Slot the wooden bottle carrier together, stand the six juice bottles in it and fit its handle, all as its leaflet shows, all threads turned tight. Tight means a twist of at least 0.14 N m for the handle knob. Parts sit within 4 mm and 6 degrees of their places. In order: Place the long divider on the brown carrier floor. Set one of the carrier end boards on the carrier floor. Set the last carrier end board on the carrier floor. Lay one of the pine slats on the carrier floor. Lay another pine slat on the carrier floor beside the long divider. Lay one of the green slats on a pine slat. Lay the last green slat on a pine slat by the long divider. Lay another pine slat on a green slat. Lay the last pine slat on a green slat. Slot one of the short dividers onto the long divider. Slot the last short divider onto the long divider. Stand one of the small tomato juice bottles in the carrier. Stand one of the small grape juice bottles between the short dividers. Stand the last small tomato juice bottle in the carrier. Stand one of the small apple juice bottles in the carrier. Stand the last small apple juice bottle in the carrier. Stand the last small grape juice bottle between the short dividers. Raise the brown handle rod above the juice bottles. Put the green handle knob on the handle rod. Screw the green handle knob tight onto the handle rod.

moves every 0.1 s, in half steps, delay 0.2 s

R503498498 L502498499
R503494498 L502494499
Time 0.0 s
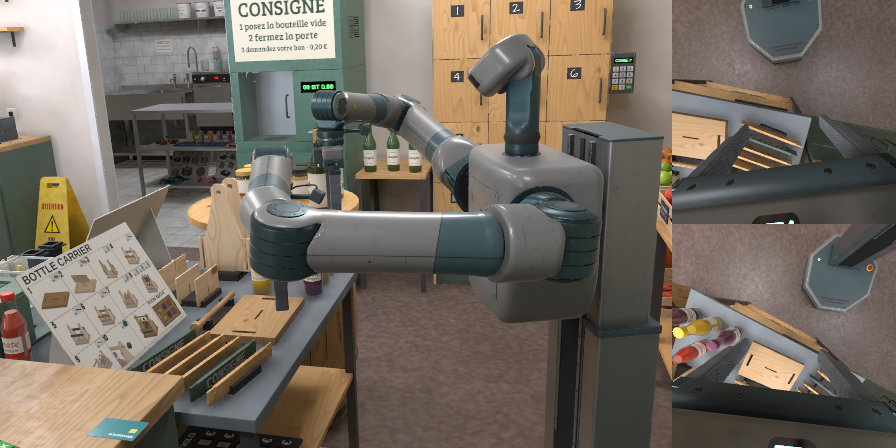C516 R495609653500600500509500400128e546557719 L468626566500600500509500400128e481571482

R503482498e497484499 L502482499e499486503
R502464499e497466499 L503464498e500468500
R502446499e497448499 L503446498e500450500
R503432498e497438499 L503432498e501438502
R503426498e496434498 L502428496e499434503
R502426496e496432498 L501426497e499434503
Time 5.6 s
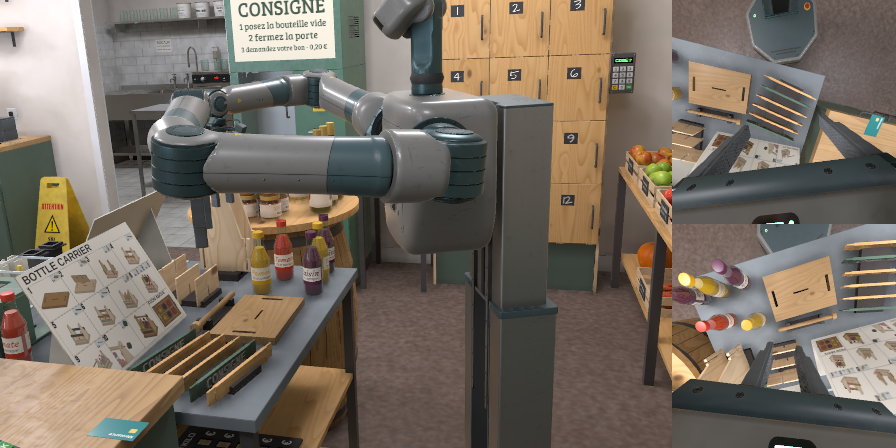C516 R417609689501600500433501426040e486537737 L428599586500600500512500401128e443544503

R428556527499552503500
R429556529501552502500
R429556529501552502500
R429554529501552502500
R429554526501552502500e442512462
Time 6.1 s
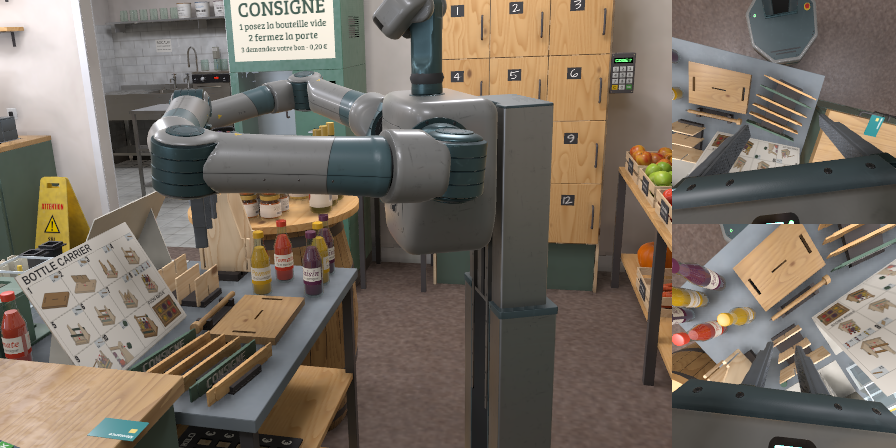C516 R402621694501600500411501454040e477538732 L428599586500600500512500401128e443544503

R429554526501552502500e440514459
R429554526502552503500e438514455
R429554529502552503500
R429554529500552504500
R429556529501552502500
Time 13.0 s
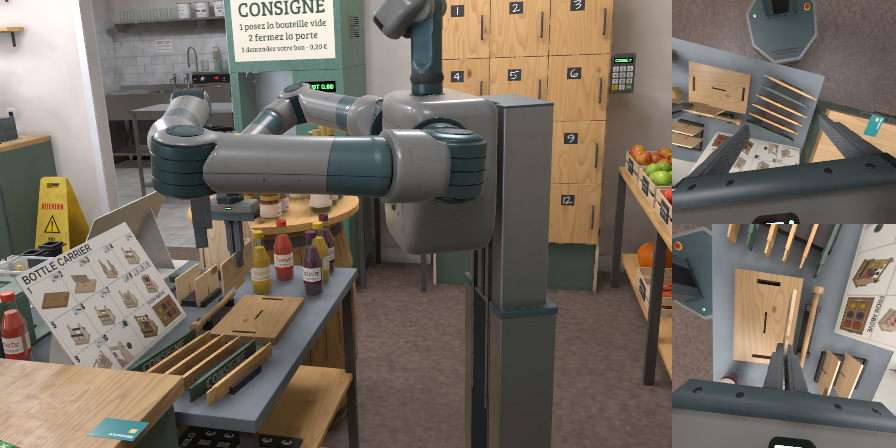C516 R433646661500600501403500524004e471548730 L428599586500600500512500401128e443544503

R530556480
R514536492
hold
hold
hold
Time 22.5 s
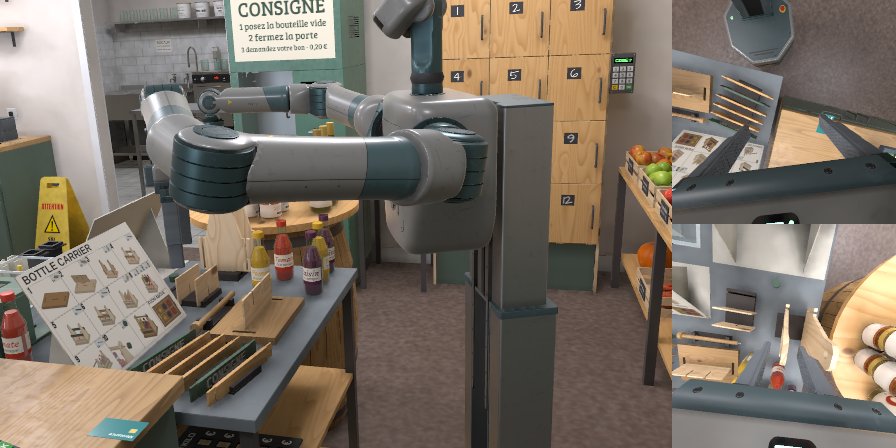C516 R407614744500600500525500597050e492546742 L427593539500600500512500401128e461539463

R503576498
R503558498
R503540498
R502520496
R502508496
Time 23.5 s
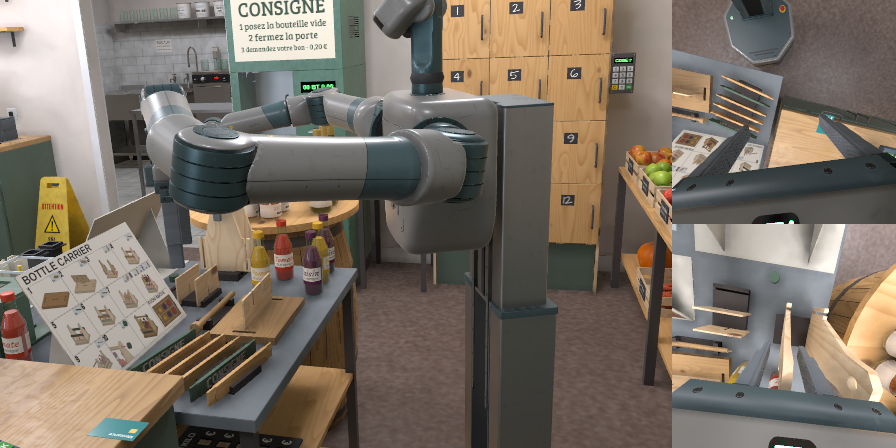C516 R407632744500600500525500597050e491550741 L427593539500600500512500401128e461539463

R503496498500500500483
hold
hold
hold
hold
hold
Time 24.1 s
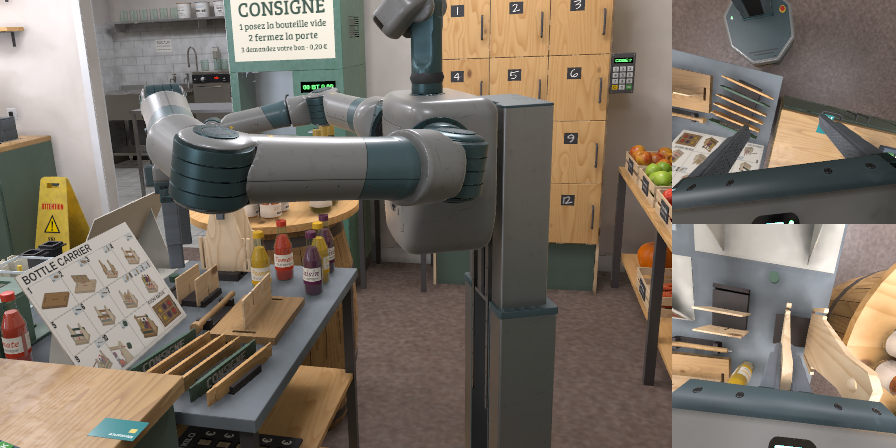C516 R407632744500600500526500597010e491550741 L427593539500600500512500401128e461539463

hold
hold
R503494498
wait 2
R502482496
R502466496
R502444496
R503422498e499480498
R503396498e501470497
R502374492
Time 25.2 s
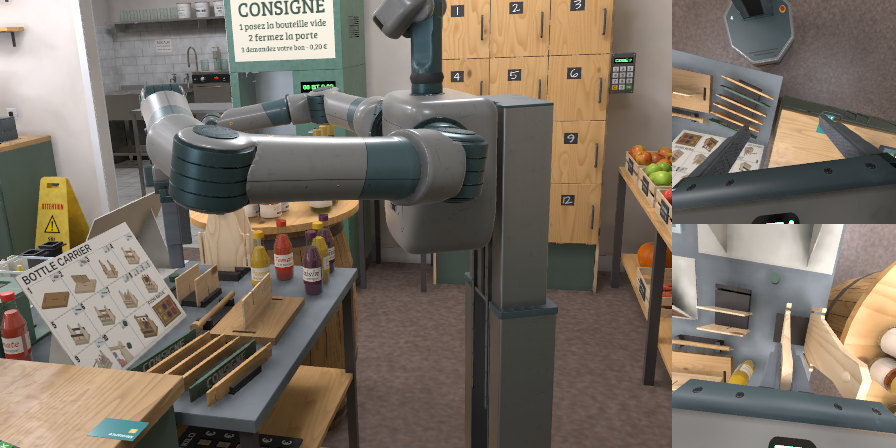C516 R407626744500600500525500597010e492549742 L427593539500600500512500401128e461539463

R501372467
R499386436500498500500
R499420401
R498454375
R497478359
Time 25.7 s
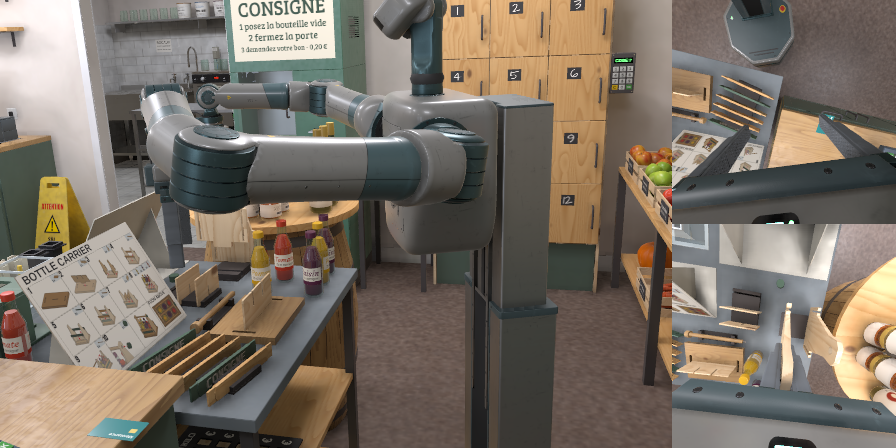C516 R406604736500600500525500597010e492543741 L427593539500600500512500401128e461540463

R497492355
R498496352e455478476
R497496350e450474471
R497496350e445474467
R498496349e441476463
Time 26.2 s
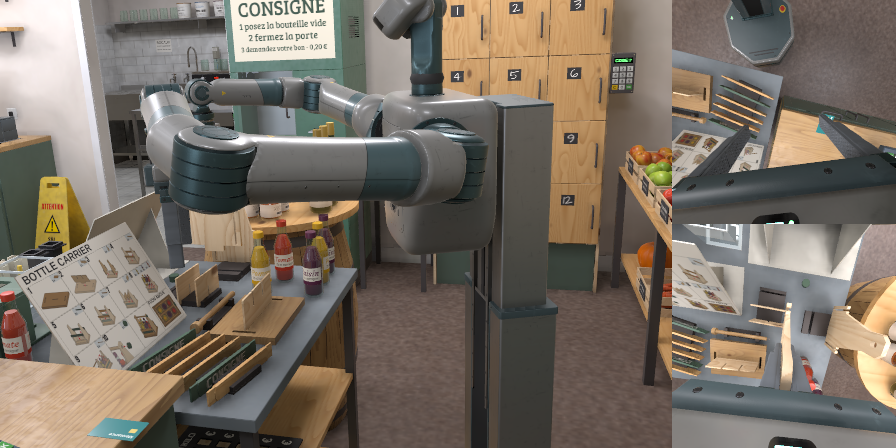C516 R405602709500600500525500597010e486540738 L427593539500600500512500401128e461539463

R507496351500498500500e442476462
R518498354e444476461
R537498359e453476465
R552496361
R564496366
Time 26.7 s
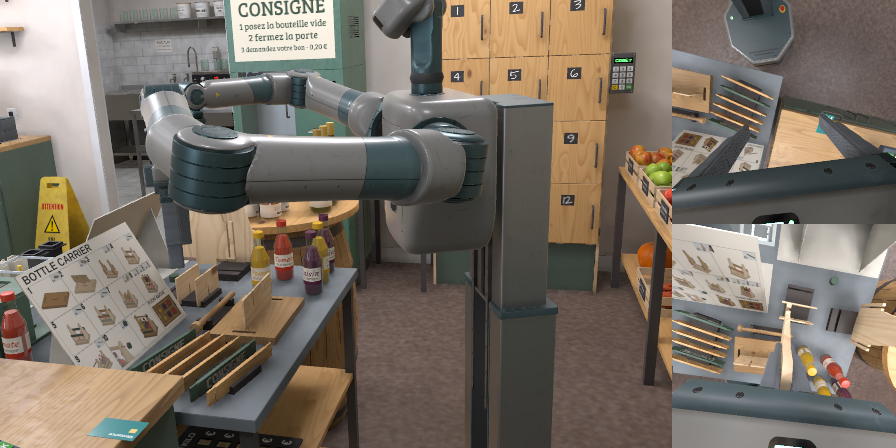C516 R406602680500600501524499597010e475535731 L427593539500600500512500401128e461539463

R572496368
R576498370
R577498372e452474454
R577498372e448468447
R576498373e441468437
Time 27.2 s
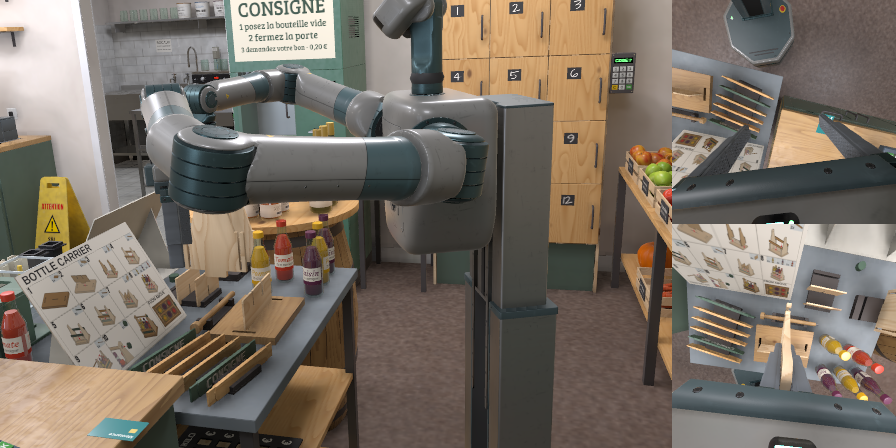C516 R420602654500600501524499597010e468531724 L427593539500600500512500401128e461539463

R576502373499498498500e436470429
R571512378e434478425
R557548408e440500435
R538586442e452530459
R525606483e470552485
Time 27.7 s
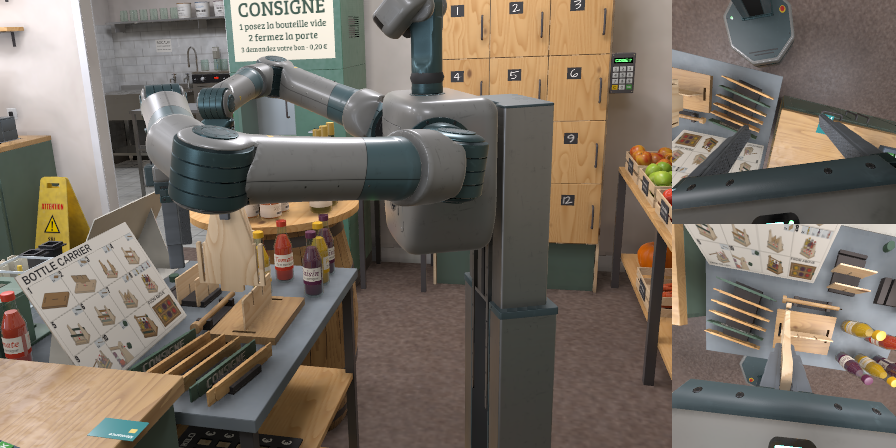C516 R433604631500600501523499597010e456526711 L427593539500600500512500401128e461539463

R514606508e485558502
R509584515
R506562510
R505536504
hold
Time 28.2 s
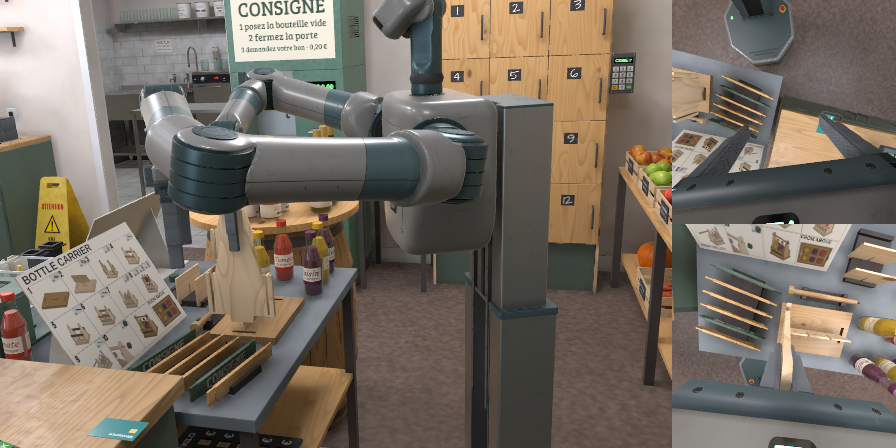C516 R436623630500600500523500597010e452535710 L427593539500600500512500401128e461539463

hold
hold
hold
hold
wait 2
R503498501
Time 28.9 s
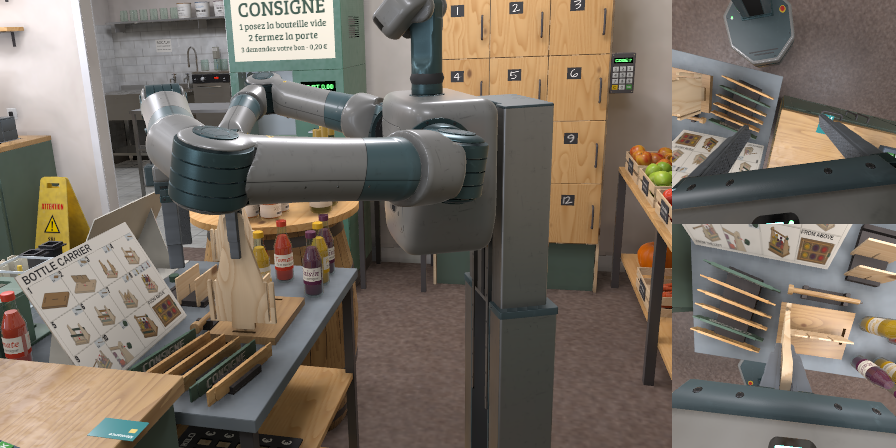C516 R436626630500600500523500597010e452536710 L427593539500600500512500401128e461539463

hold
hold
R502498499
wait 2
R502498499
R500502500
R500506500
R500508500
R500510500
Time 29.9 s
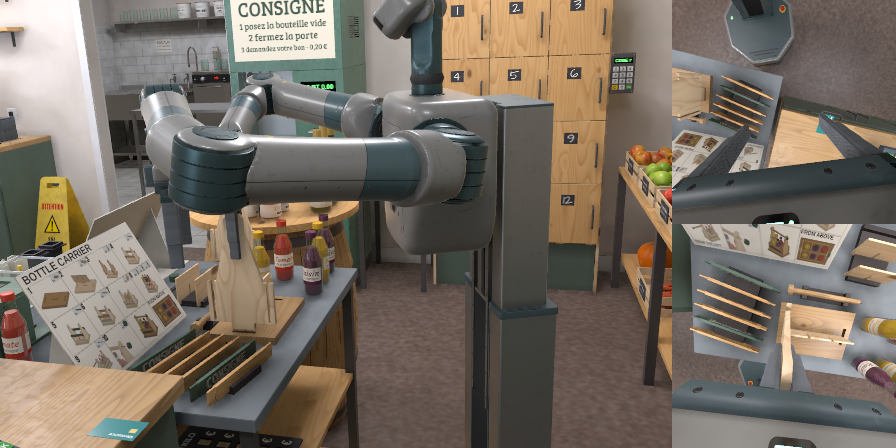C516 R436626630500600500523500597010e452537710 L427593539500600500512500401128e461539463

R502512499
R502512499
R503512498
R503512498
R502514499
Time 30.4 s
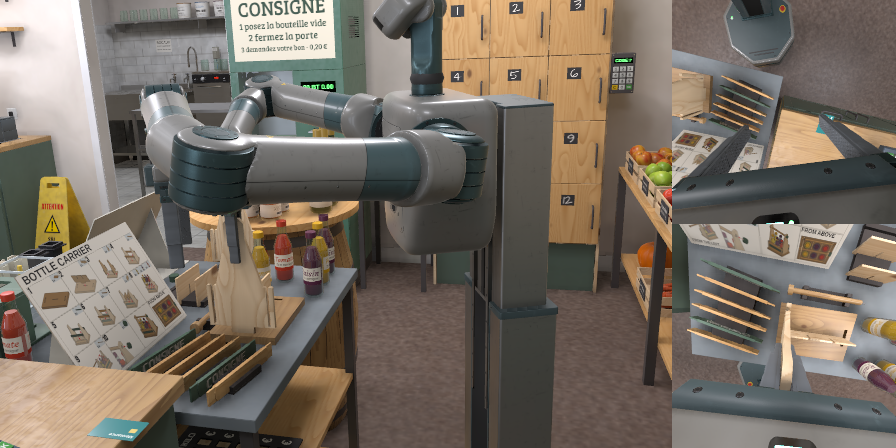C516 R436629630500600500523500597010e451538710 L427593539500600500512500401128e461539463

R502514499
R502514499
R502510499
hold
hold
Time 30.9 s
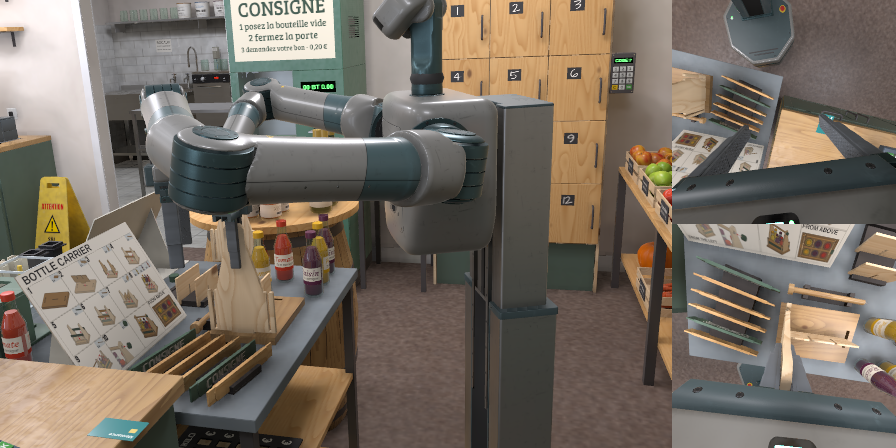C516 R436632630500600500523500597010e451540710 L427593539500600500512500401128e461539463

hold
R502500499499500503530
hold
hold
R504498500500500500500
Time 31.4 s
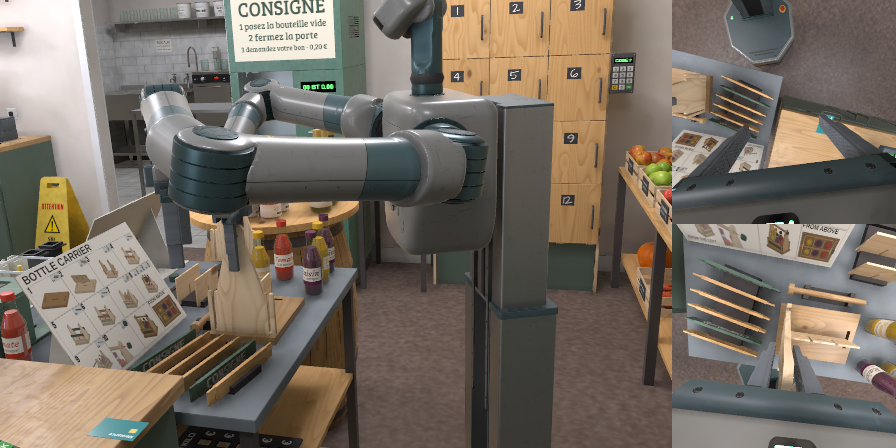C516 R435633630500600500523500597040e451541710 L427593539500600500512500401128e461539463

hold
hold
R502498499
hold
hold
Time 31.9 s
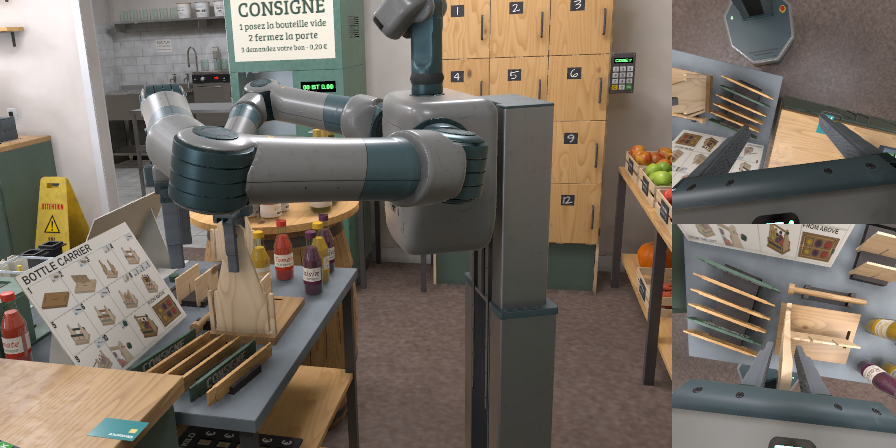C516 R436633630500600500523500597040e451541710 L427593539500600500512500401128e461539463

hold
R502482499
R502462499e503474498
R502436499
R503420501
R504410500
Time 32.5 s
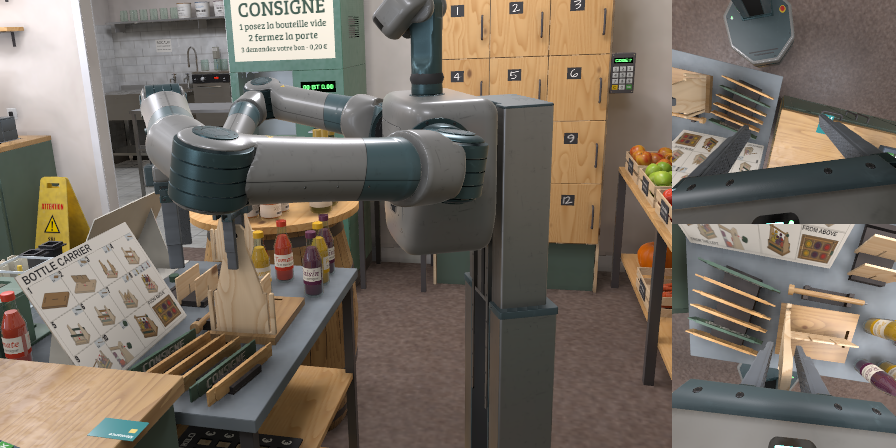C516 R435628630500600500523500597040e452538710 L427593539500600500512500401128e461539463

R503406501
R502404499
R502402499502500499510e514446496
R503394501
R502392511
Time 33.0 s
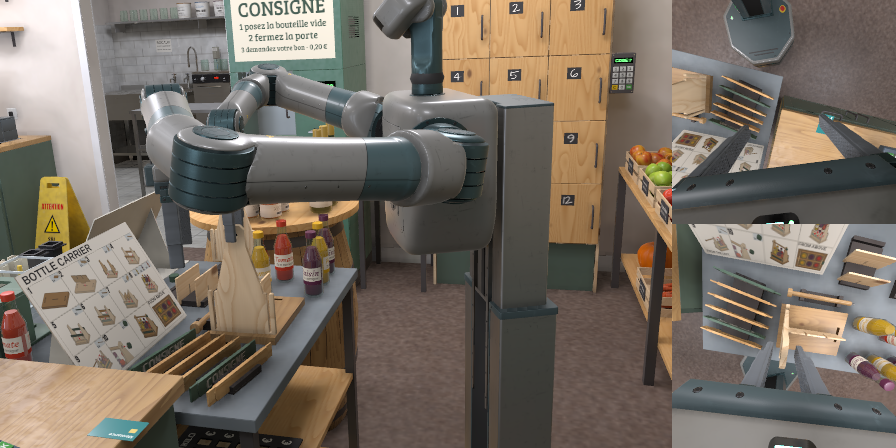C516 R435611630500600500523500597042e455529712 L427593539500600500512500401128e461539463

R494412548500500500500
R486444593
R481472628
R478488646e588544589
R477496652e592544583
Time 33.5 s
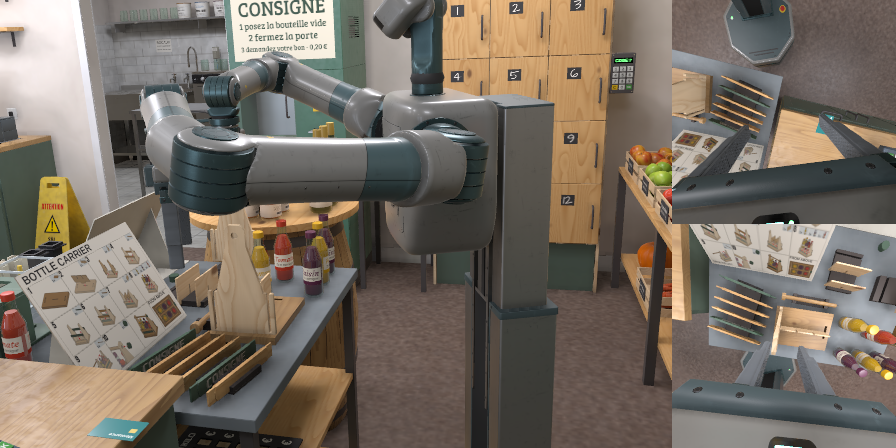C516 R433595641500600500523500597050e465525720 L427593539500600500512500401128e461539463

R477498652e588546573
R476500650e585546564 L502498496
R476498650503502501500e580544555
R477500652e572542546
R477500652e565540538
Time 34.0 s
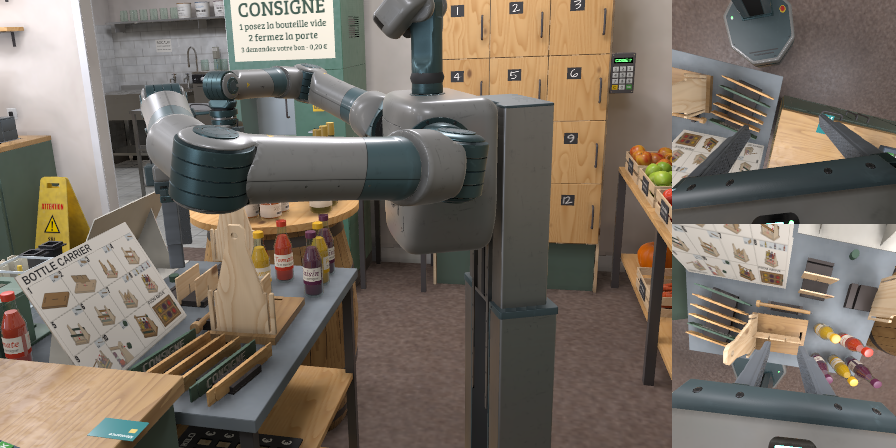C516 R428595671500600499523501597050e484535736 L427593539500600500512500401128e461539463

R477500652e559536532
R477498652e550532526
R475498653e539526519
R474498651e532518514
R475498653
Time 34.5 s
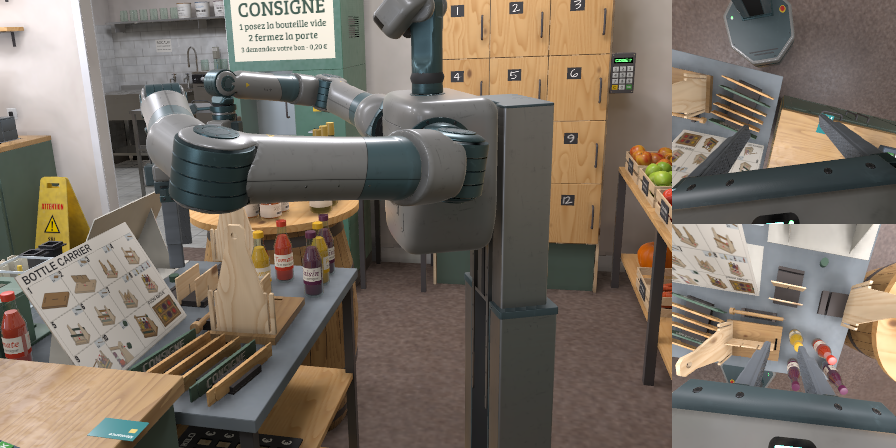C516 R423595701500600499524501597050e496542743 L427593539500600500512500401128e461539463

R475498653503502501500
R475498653
R477498652
R475498653
R474498651
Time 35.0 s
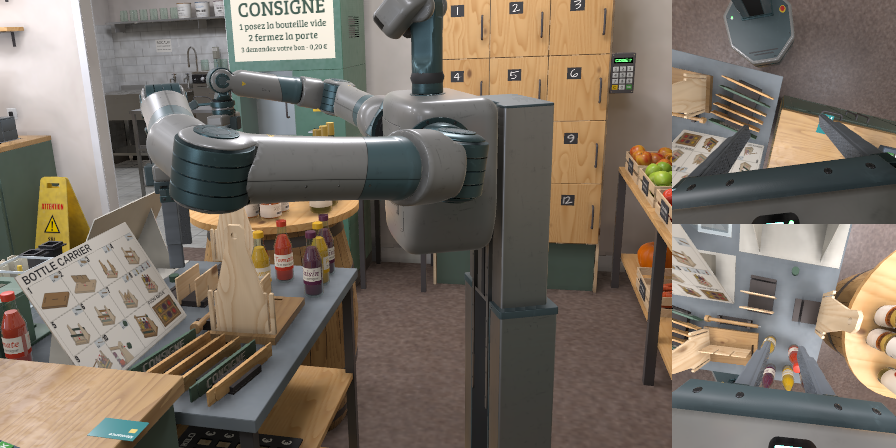C516 R418595731501600499525501597050e500545744 L427593539500600500512500401128e461539463

R474496651
R477500644
R482510614e462482483
R489524574
R493520539
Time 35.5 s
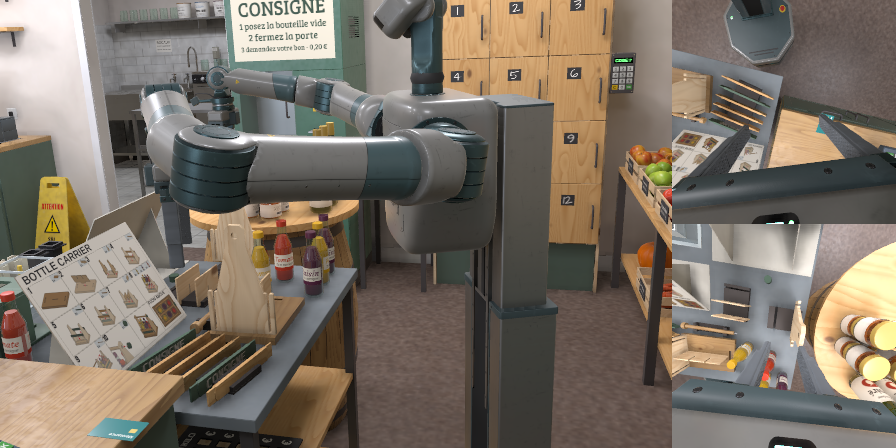C516 R413596759501600498525502597050e495543742 L427593539500600500512500401128e461539463

hold
R500502504
hold
hold
hold
